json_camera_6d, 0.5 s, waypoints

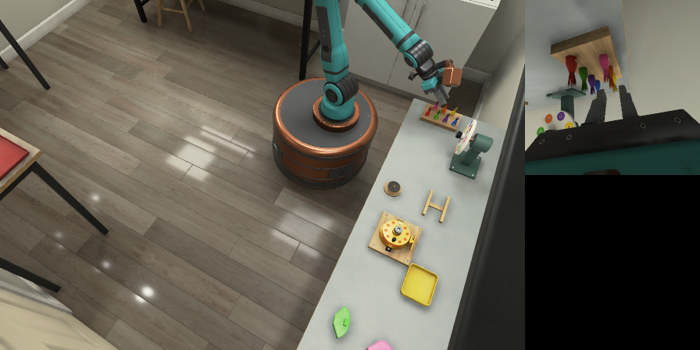R 735 -308 1415, 63 68 36, 54 -73 42, 24. Base. Camera 1952, -3 -52 -85
{"arm": {"position": [0.735, -0.308, 1.415], "rotation": [-0.551, 0.073, 0.831, 0.542, -0.726, 0.423], "gripper": 0.024}, "base": [0.000, 0.000, 0.000]}

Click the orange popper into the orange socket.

{"arm": {"position": [0.753, -0.275, 1.446], "rotation": [-0.555, 0.076, 0.828, 0.535, -0.730, 0.426], "gripper": 0.024}, "base": [0.000, 0.000, 0.000]}
